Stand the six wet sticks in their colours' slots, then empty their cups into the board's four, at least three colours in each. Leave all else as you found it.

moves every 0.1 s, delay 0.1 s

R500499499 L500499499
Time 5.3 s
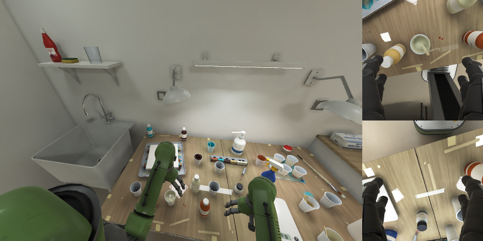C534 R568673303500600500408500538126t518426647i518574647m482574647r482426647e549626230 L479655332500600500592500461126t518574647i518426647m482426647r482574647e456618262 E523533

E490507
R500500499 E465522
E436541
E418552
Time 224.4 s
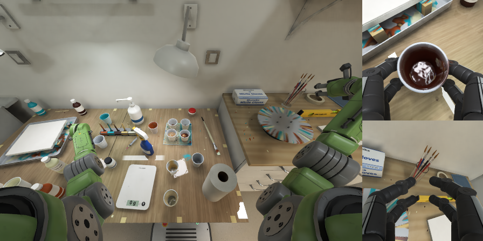C548 R670580376536550579588453490022t518481646i518519646m482519646r482481646e594581282 L320673368439571535550500587047t518532647i518469647m482471646r482529646e406612288 E500548

Lt500495499
hold
L500497499
L500487499
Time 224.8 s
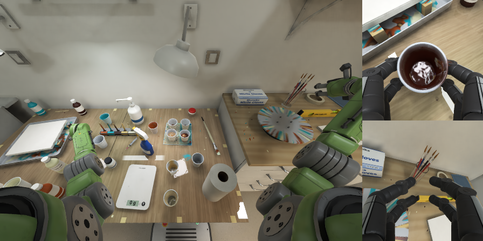C548 R670580376536550579588453490022t518481646i518519646m482519646r482481646e594581282 L320673368439571535550500587046t518531646i518469647m482471646r482528647e406612288 E500548

L500474499
L504463499500502500500
L511457500500505500500
L524456502500511500500
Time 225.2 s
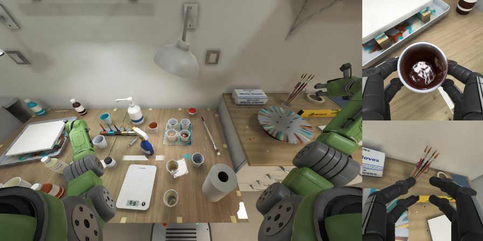C548 R670580376536550579588453490022t518481646i518519646m482519646r482481646e594581282 L322659369440570537553500585046t518531646i518469647m482471646r482528647e408611285 E500548

L536459504500517500500
L543462506500520500500
L545464507500521500500
L547468508500522501500
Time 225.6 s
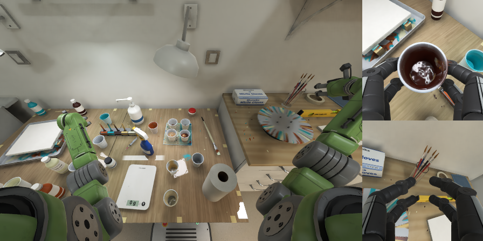C548 R670580376536550579588453490022t518481646i518519646m482519646r482481646e594581282 L337644371450570550571500571046t518531646i518469647m482471646r482528647e415612278 E500548

L547472508501523501500
L545479507501522501500
L541485506500520501500
L535490506500517501500
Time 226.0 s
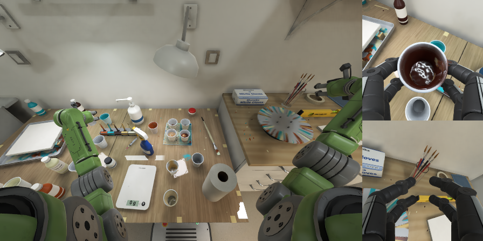C548 R670580376536550579588453490022t518481646i518519646m482519646r482481646e594581282 L357633375466569564589502545046t518531646i518469647m482471646r482528647e421613274 E500548

L532492506500516501500
L538493506500519501500
L544493507500521502500
L544495507500521502500
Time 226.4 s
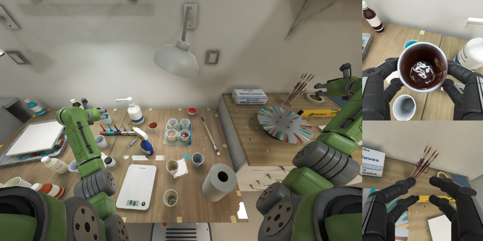C548 R670580376536550579588453490022t518481646i518519646m482519646r482481646e594581282 L376630379485568572599505516046t518531646i518469647m482471646r482528647e424613272 E500548

L541495507500520502500
L532497505500516502500
R499499499e500499501 L525499504500512502500e503504503
Re500500501 L525500504500512502500e501503503
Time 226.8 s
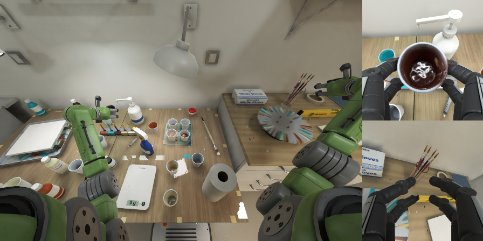C548 R670580377536550579588453490022t518481646i518519646m482519646r482481646e594581282 L390628381498568573599509494046t518531646i518469647m482471646r482528647e426614273 E500548

L530499505500515502500e504500504
L539498506500519503500e505497505
L547499508500522505500e506497508
L552499510499524506500e507496512
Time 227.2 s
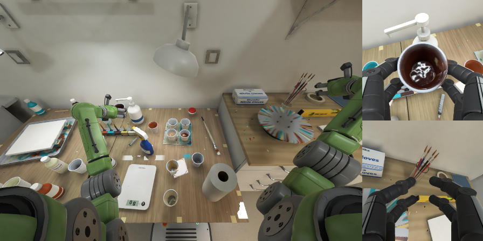C548 R670579377536550579588453490022t518481646i518519646m482519646r482481646e594580282 L408628385515568571593515466046t518531646i518469647m482471646r482528647e429613275 E500548

L554500510499526507500e507494516
L555501510499526507500e508493518
L554502510498525507500e509491520
L549502509498522507500e509490521
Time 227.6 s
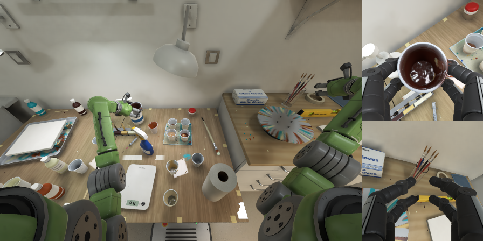C548 R670579377536550579588453490022t518481646i518519646m482519646r482481646e594580282 L429628389531572562575522438046t518531646i518469647m482471646r482528647e432610282 E500548

L541502507498519507500e509491519
L532502505499515505500e508492516
L525502504499512504500t500495499m500506499e506493513
L524503504498512504500e507493514
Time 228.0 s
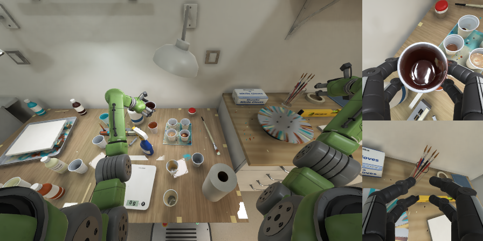C548 R670580376536550579588453490022t518481646i518519646m482519646r482481646e594581281 L447630392539577551554526420046t518531646i518469647m482471646r482528647e436607288 E500548

L529504505498513505500e510491517
L538506507498516507500e514488521
Re500499501 L545509509497519509500e519486526
L548512509496520511500
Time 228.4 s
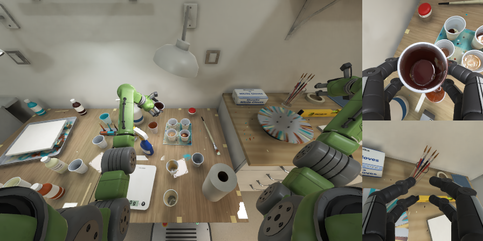C548 R670579376536550579588453490022t518481646i518519646m482519646r482481646e594580282 L462633395541582539532527409046t518531646i518469647m482472646r482528647e442602297 E500548

L547514508496520511500
L545514508497519510500
L540514507498517511500
L532514505501513515500
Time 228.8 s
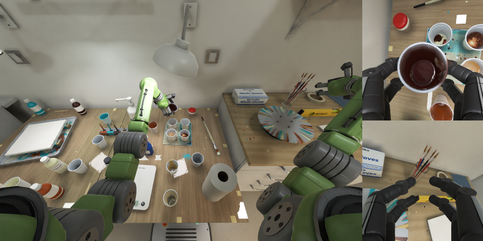C548 R670579376536550579588453490022t518481646i518519646m482519646r482481646e593580281 L482639398536590522500524403046t518531646i518469647m482472646r482528647e453592309 E500548

L523514502505509518500
L513511500507504517500
L504506499507501513500
L499503498505500507500
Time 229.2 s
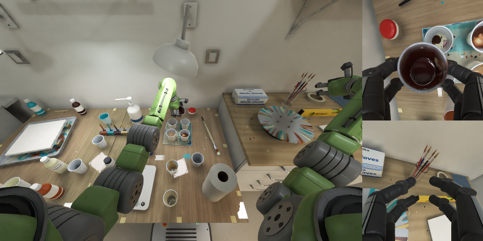C548 R669579376536550579588453490022t518481646i518519646m482519646r482481646e593580281 L490645400514596526482528406046t518531646i518469647m482472646r482528647e462593308 E500548

hold
hold
L499499499
hold
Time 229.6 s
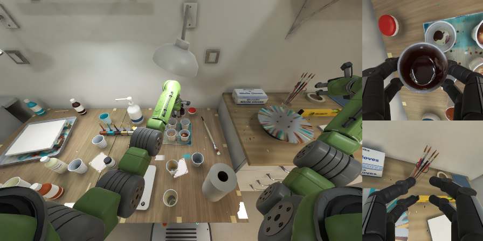C548 R669579376536550579588453490022t518481646i518519646m482519646r482481646e593580281 L490646400512595528481530406046t518531646i518469647m482472646r482528647e463594308 E500548

hold
hold
hold
hold
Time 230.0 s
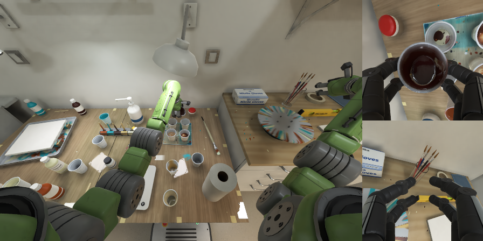C548 R669579376536550579588453490022t518481646i518519646m482519646r482481646e593580281 L490645400512595528481530406046t518531646i518469647m482472646r482528647e463594308 E500548

hold
hold
hold
hold
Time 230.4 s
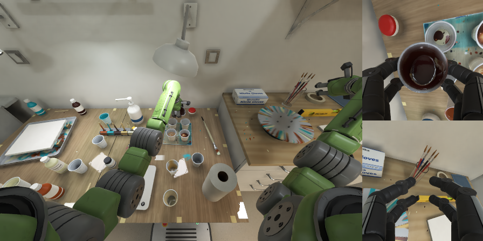C548 R669579376536550579588453490022t518481646i518519646m482519646r482481646e593580281 L490646400512595528481530406046t518531646i518469647m482472646r482528647e463594308 E500548

hold
hold
hold
L500502498504500507500
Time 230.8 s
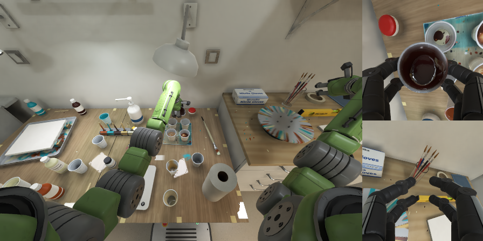C548 R669579376536550579588453490022t518481646i518519646m482519646r482481646e593580281 L490646400512595528481530406046t518531646i518469647m482472646r482528647e463594308 E500548

L501505497508500514500
L502505496510500517500
L503504496510500517500
L504504496510500517500
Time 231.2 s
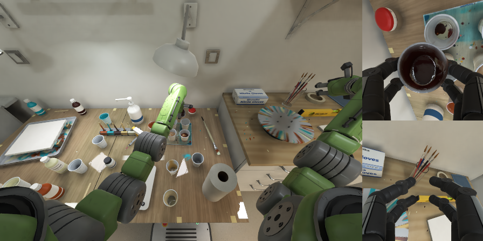C548 R669579376536550579588453490022t518481646i518519646m482519646r482481646e593580281 L490648399491591539474536410046t518531646i518469647m482472646r482528647e468600302 E500548

L504505496510499517500
L504506496511499517500
L504506496510500517500
L503505495507500513500
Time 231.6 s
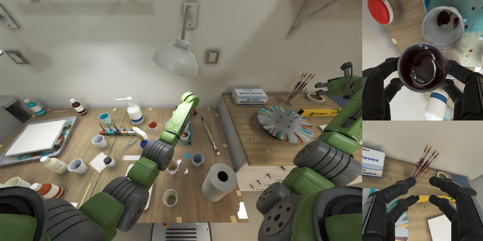C548 R669579376536550579588453490022t518481646i518519646m482519646r482481646e593580281 L492650399469580552464541416046t518531646i518469647m482472646r482528647e475606297 E500548

L502502497505500509500
L500502498503500505500
hold
hold
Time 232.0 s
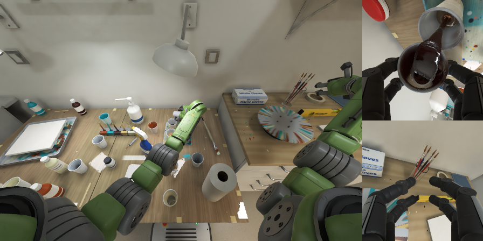C548 R669579376536550579588453490022t518481646i518519646m482519646r482481646e593580281 L492651398462574556461542418046t518531646i518469647m482472646r482528647e477607296 E500548

hold
hold
hold
L499498498500500499500
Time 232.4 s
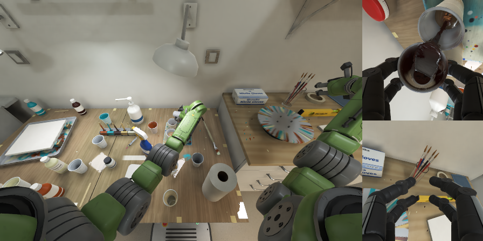C548 R669579376536550579588453490022t518481646i518519646m482519646r482481646e593580281 L492651398462574556461542418046t518531646i518469647m482472646r482528647e477607296 E500548

L498498499499500498500
L496496500496500493500
L495493502493500487500
L494491502491500483500
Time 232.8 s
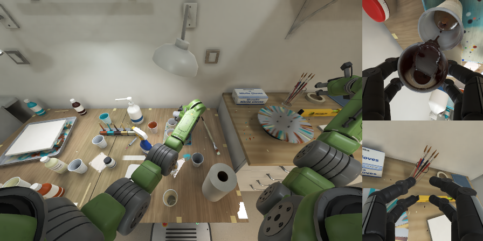C548 R669579376536550579588453490022t518481646i518519646m482519646r482481646e593580281 L491650399470580551465541416046t518531646i518469647m482472646r482528647e474605298 E500548

L493491502490500481500
L493492502489500481500
L494493501489500481500
L496494501490500483500
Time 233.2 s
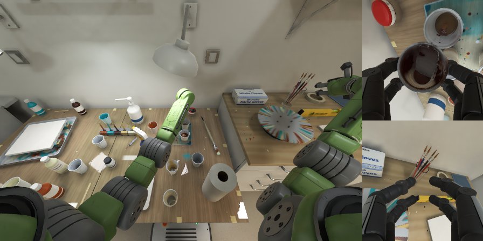C548 R669579376536550579588453490022t518481646i518519646m482519646r482481646e593580281 L490648399491591540475536410046t518531646i518469647m482472646r482528647e468599303 E500548

L496495500492500486500
L497497500495500491500
L499498499
hold
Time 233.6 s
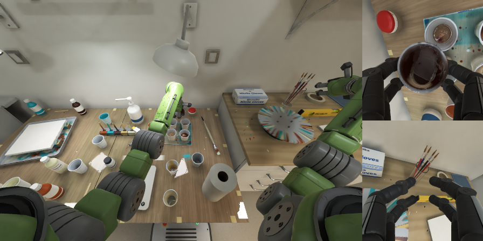C548 R669579376536550579588453490022t518481646i518519646m482519646r482481646e593580281 L490647400507595530481531407046t518531646i518469647m482472646r482528647e464596306 E500548

L499499498
hold
hold
hold
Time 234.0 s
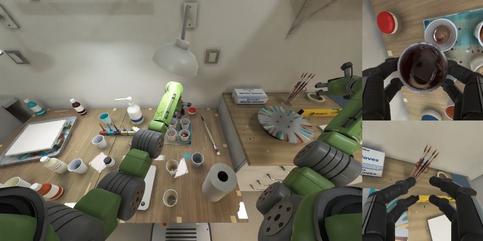C548 R669579376536550579588453490022t518481646i518519646m482519646r482481646e593580281 L490646400507595530481531407046t518531646i518469647m482472646r482528647e464596306 E500548

L498499498
hold
hold
hold
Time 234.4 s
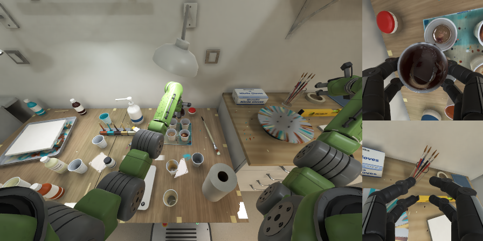C548 R669579376536550579588453490022t518481646i518519646m482519646r482481646e593580281 L490647399507595530481531407046t518531646i518469647m482472646r482528647e464596306 E500548

hold
hold
hold
hold
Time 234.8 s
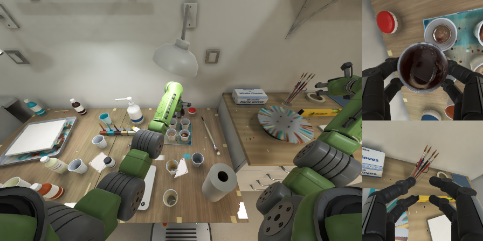C548 R669579376536550579588453490022t518481646i518519646m482519646r482481646e593580281 L489647399507595530481531407046t518531646i518469647m482472646r482528647e464596306 E500548

hold
hold
L487497499500501500500e494495500
L475496499e488497500
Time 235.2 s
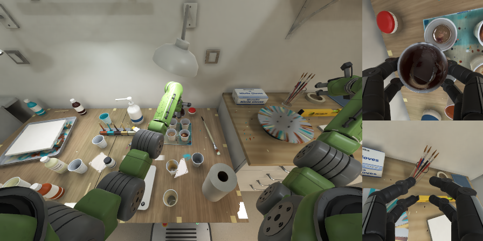C548 R669580376536550579588453490022t518481646i518519646m482519646r482481646e593580281 L488647399507595530480531407046t518531646i518469647m482472646r482528647e463596306 E500548

L464496500
L457500499501500501500
L461500499503500505500
L470504498505500510500
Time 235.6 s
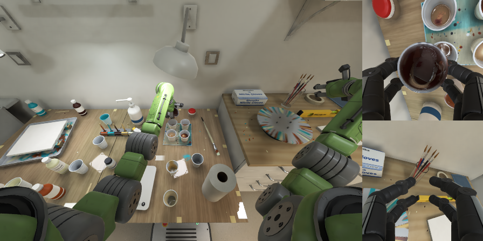C548 R669581376536550579588453490022t518481646i518519646m482519646r482481646e593581281 L473647400506595531479532408046t518531646i518469647m482472646r482528647e456600304 E500548

L483505498507500513500
L494505498509500515500
L500504497510500516500
L503505496510500516500
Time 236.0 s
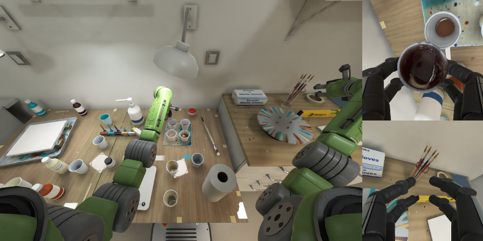C548 R670581376536550579588453490022t518481646i518519646m482519646r482481646e593581281 L467650400488590542472537411046t518531646i518469647m482472646r482528647e459607298 E500548

L504506496510500516500
L504506496510500517500
L505504496510500517500
L506502495510500516500
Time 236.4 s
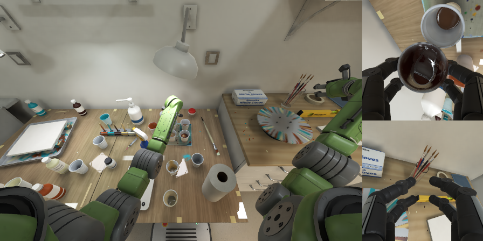C548 R669581376536550579588453490022t518481646i518519646m482519646r482481646e593581281 L468652399467578554462541417046t518531646i518469647m482472646r482528647e464614292 E500548

L506498495510500516500
L505496495510499517500
L506494495510499517500
L506493495509500516500
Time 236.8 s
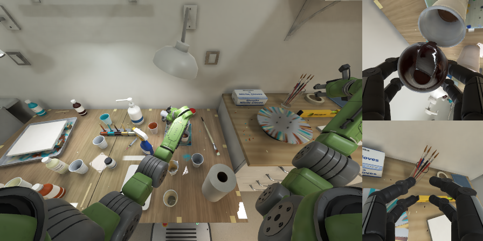C548 R669581376536550579588453490022t518481646i518519646m482519646r482481646e593581281 L471650397448556564451542424046t518531646i518469647m482472646r482528647e469618288 E500548

L506491495509500516500
L506489495510500517500
L506489494510500517500
L506490494510500516500
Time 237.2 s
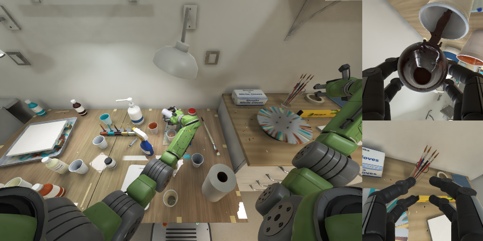C548 R669581376536550579588453490022t518481646i518519646m482519646r482481646e593581281 L473646396438536570442539429046t518531646i518469647m482472646r482528647e473620285 E500548

L505492495509500514500
L504495496507500512500
L501497498504500507500
L500498498502500503500
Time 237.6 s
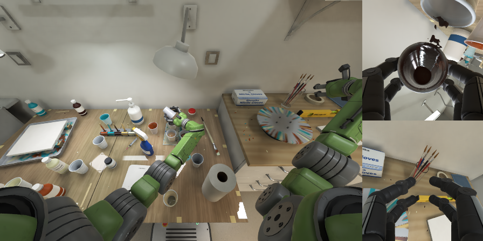C548 R669581376536550579588453490022t518481646i518519646m482519646r482481646e593581281 L475643395433514573434535433046t518531646i518469647m482472646r482528647e475621285 E500548

hold
hold
hold
hold
